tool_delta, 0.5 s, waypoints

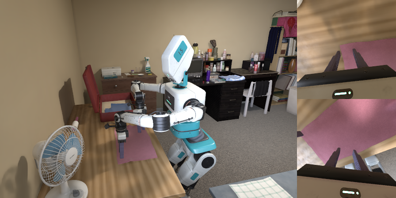R -67 687 1243, 4 99 -16, 43 12 89, 52. L -189 726 1007, -5 100 -2, -23 0 97, 52. Base. Camera 783, -1 34 94, 100 2 0

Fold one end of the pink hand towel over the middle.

R385410549487510435500 L503503511500499500500 B500500500
